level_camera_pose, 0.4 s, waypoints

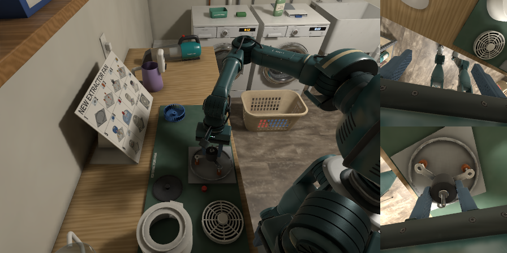R 68 628 509, 0 100 0, -98 0 20, 43. L 138 448 91, 0 100 0, -25 0 97, 110. Base. Camera 709, -1 70 71, 100 2 0
R517657377500600500402500520043 L534612273500600500475500597110 B500500500

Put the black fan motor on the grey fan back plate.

R517658377500600500402500520033
